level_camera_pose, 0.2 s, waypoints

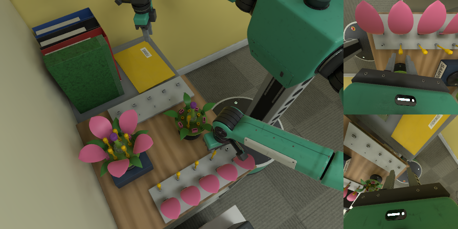R -101 630 738, 9 100 0, 16 -2 99, 34. L 159 771 295, 0 100 0, -94 0 -34, 28. Base. Camera 1716, -1 87 50, 100 1 0
R475657434509600500516498599034 L540693324500600500406500466028 B500500500

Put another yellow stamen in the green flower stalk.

L540696324500600499406500466028
